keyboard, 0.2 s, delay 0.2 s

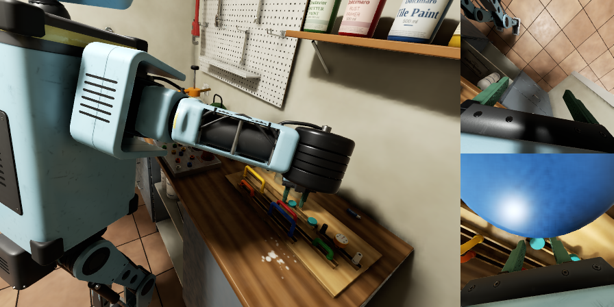R 282 496 567, 1 100 0, 97 -1 -23, 48. L -689 338 915, 1 100 0, -91 1 42, 110. Base. Camera 538, 6 50 86, 99 -12 0

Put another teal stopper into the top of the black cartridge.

R> r1 x33
